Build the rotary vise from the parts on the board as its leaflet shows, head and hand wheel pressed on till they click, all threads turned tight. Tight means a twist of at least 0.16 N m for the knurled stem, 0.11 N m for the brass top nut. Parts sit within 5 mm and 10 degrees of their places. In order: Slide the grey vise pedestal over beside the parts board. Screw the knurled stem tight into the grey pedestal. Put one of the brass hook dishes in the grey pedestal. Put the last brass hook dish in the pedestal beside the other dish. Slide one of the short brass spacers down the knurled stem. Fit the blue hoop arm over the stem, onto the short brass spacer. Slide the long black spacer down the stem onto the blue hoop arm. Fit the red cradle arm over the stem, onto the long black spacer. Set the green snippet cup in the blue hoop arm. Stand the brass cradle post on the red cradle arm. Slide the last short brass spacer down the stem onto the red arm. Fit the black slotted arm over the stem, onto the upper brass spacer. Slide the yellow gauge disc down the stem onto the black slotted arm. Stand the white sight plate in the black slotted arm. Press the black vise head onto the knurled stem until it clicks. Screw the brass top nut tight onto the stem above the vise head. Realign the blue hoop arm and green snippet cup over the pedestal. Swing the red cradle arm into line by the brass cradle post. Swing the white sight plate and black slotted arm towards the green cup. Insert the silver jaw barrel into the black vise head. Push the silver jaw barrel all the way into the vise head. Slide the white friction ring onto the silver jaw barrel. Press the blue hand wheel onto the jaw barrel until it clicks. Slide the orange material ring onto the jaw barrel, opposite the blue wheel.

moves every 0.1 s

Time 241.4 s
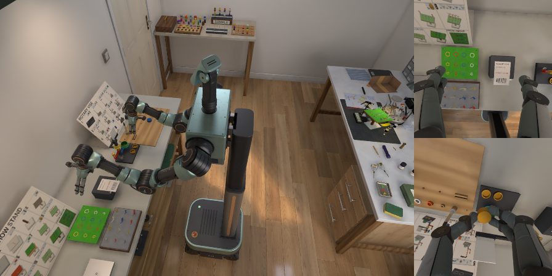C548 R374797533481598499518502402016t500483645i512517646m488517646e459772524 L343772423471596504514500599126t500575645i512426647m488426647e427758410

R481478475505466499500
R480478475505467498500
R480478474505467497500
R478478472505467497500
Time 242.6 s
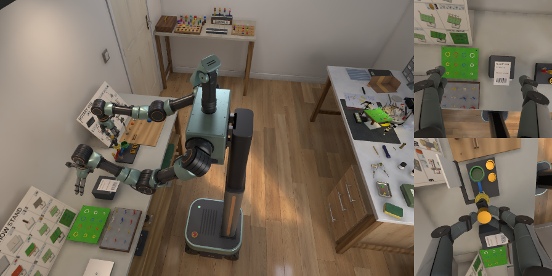C548 R352784507503600500595497470016t500483645i512517646m488517646e430735511 L343772423471596504514500599126t500575645i512426647m488426647e427758410

hold
hold
hold
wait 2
R503499501
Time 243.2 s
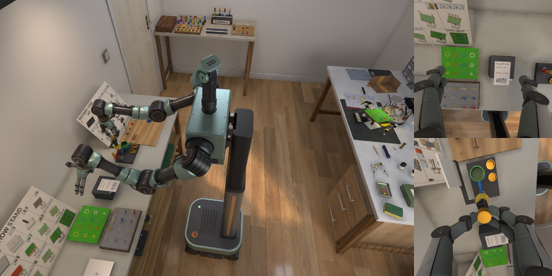C548 R352784507503600499595497470016t500483645i512517646m488517646e430735511 L343772423471596504514500599126t500575645i512426647m488426647e427758410

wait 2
R502498501
hold
R502499500
R502502500500500499500
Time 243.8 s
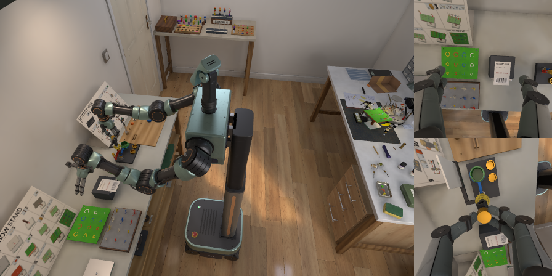C548 R352784507503600499595497470016t500483645i512517646m488517646e430736511 L343772423471596504514500599126t500575645i512426647m488426647e427758410

R501505501
R501507501499500500500
R502507500
R503504500
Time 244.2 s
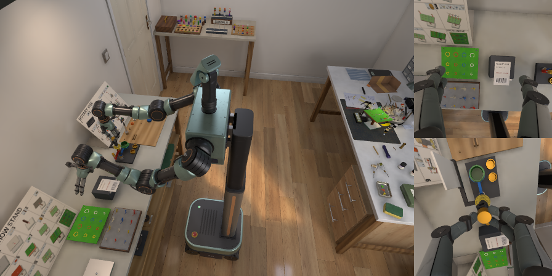C548 R352787507504600499595496470016t500483645i512517646m488517646e430735512 L343772423471596504514500599126t500575645i512426647m488426647e427758410

hold
hold
hold
R502501501500512500500t500520490i500483493m500484493
R502500501500526500500t500525487i500479491m500480491
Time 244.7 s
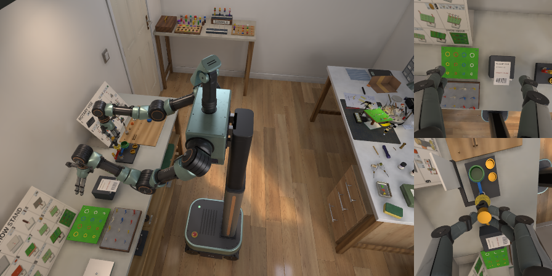C548 R352787507503600498593496464016t500483645i512516646m488517646e430735512 L343772423471596504514500599126t500575645i512426647m488426647e427758410

R503500501500540500500t500526486i500478491m500479491
R503500501500550500500t500527486m500478491
R503500501500553500500i500478491
R504500501500554500500i500477490
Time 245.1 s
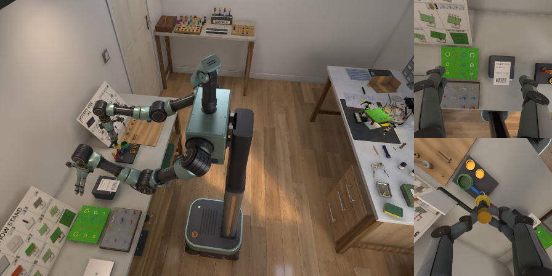C548 R352787508502600497548496412015t500484644i512516646m488516646e431738512 L343772423471596504514500599126t500575645i512426647m488426647e427758410

R504500500501553500500
R503500500501555500500
R503500500500554500500
R503500500500553500500
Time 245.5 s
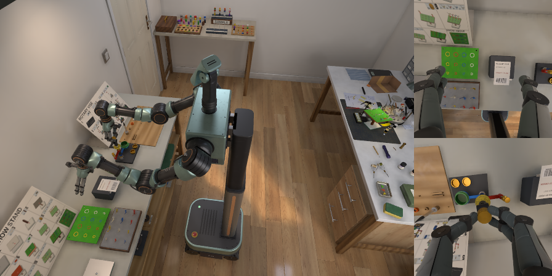C548 R353787508499600497471497404015t500484644i512516646m488516646e433741512 L343772422471596504514500599126t500575645i512426647m488426647e427758410

R503500500500553500500
R503500499500553500500t500526487i500478491m500479491
R503500499500555500500
R502500499500554500500
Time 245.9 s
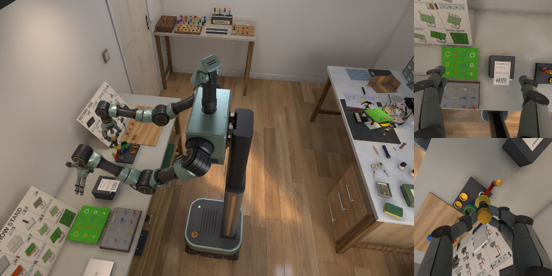C548 R353787507497600499411497454015t500484644i512516646m488516646e434743510 L343772423471596504514500599126t500575645i512426647m488426647e427758410

R502500499500554500500
R502500499500554500500
R502500499500554500500
R501500499500554500500
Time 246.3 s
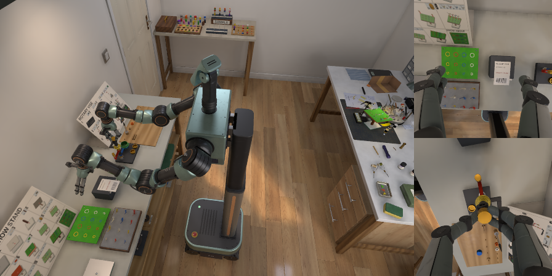C548 R353787507497600502406497534015t500484644i512516646m488516646e434743509 L343772422471596504514500599126t500575645i512426647m488426647e427758410

R501500500500553500500
R501500500500554500500
R501500500500555500500
R501500500500555500500
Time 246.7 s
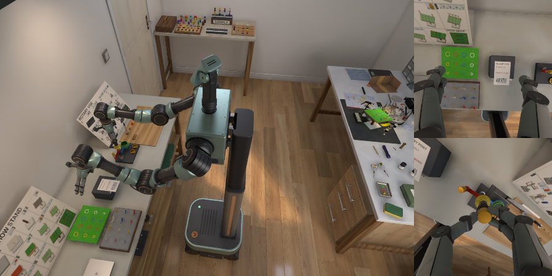C548 R353787507499600503458497591015t500484644i512516646m488516646e432740509 L343772423471596504514500599126t500575645i512426647m488426647e427758410

R501500500500554500500
R501500500500553500500
R501500501500553500500
R501500501500554500500
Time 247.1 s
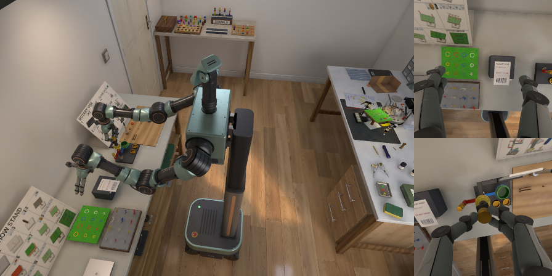C548 R352787507502600504537496593015t500484644i512516646m488516646e431737510 L343772423471596504514500599126t500575645i512426647m488426647e427758410

R501500501500554500500
R502501501500553500500
R502500501500542501500
R502500501500530501500
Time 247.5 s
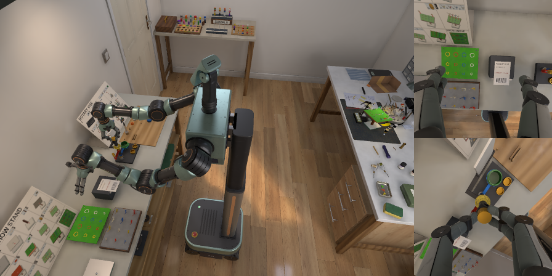C548 R352787507504600502590496544015t500484644i512516646m488516646e430734511 L343772423471596504514500599126t500575645i512426647m488426647e427758410

R502500501499517500500
R502500500499506500500
R502500500500501500500
hold
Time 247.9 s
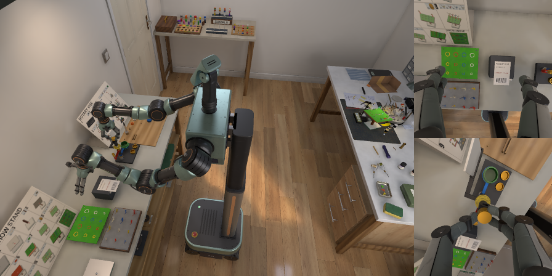C548 R352787507504600501596496529015t500484644i512516646m488516646e429734511 L343772423471596504514500599126t500575645i512426647m488426647e427758410

hold
R502501500500498500500t500519491i500484493m500484493
R502501500500495500500t500507497i500494498m500494498
R503500500500487500500t500499500i500501500m500501500
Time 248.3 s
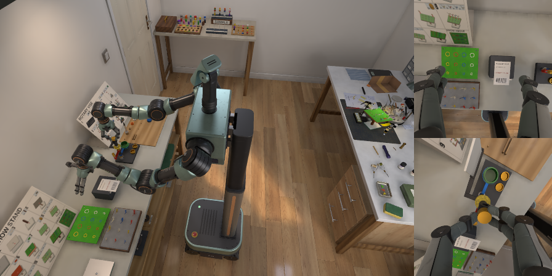C548 R352787507504600501595495532016t500483644i512516646m488517646e429733511 L343772423471596504514500599126t500575645i512426647m488426647e427758410

R503500500499476500500t500498500i500502500m500502500
R502501499499461500500t500497500i500503500m500503500
R503500499500449501500t500497500i500503500m500504500
R503498499500445501500i500503500
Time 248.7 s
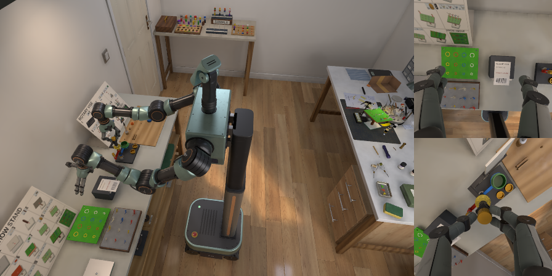C548 R352788507503600503566496575023t500480645i512520647m488520646e430736510 L342772423471596504514500599126t500575645i512426647m488426647e427758410

R504498500500444500500
R504498500500445500500t500498500i500502500
R503499500499445500500m500501500
R503499500500445500500t500498501
